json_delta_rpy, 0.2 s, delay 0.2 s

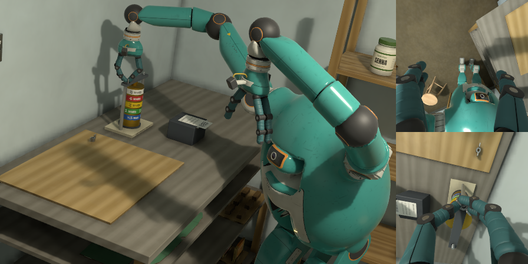R 310 -706 1022, 0 1 -100, 75 -67 0, 4, tips 0 -11 144, 12 2 144, -12 18 147. L 424 121 1204, 0 0 -100, 0 -100 0, 126, tips 0 75 145, 12 -74 147, -12 -74 147. Base. Camera 1378 1222 1774, -55 -74 -39, -83 53 15

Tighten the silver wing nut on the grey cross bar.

{"right": {"position": {"x": 0.0, "y": 0.3, "z": 0.1}, "rotation": {"roll": 0.1, "pitch": 0.1, "yaw": -12.3}, "grip": 0.00}}
